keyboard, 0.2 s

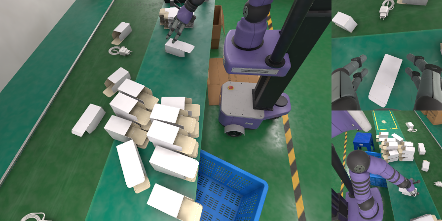R -37 590 851, -60 80 -2, 16 14 98, 90, tips 18 -53 147, 18 53 147, -18 53 146, -18 -55 146. Camera 1453, -10 84 54, 99 12 0

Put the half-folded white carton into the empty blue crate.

> d7 r3 s5 i5 e12 j1 x1 ring 0 1 0
